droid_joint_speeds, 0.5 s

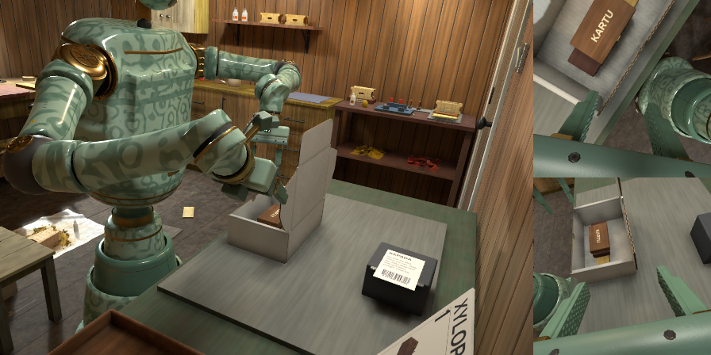R joints 59 57 -37 86 144 -100 -32, 521 -283 224, 10 76 -64, 99 -12 1, 80. L joints 93 28 -92 113 110 -90 36, 415 33 145, 5 -21 -98, -97 -23 0, 55. Torso joints 324. Base. Camera 743 -919 519, -30 88 -37, 94 34 7

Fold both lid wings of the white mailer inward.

[0.06, -0.15, -0.04, -0.14, -0.09, -0.02, -0.03, 0.73, 0.20, 0.06, 0.22, -0.60, 0.57, -0.33, -0.80, 0.73, 0.000, 0.000, 0.000, 0.000]
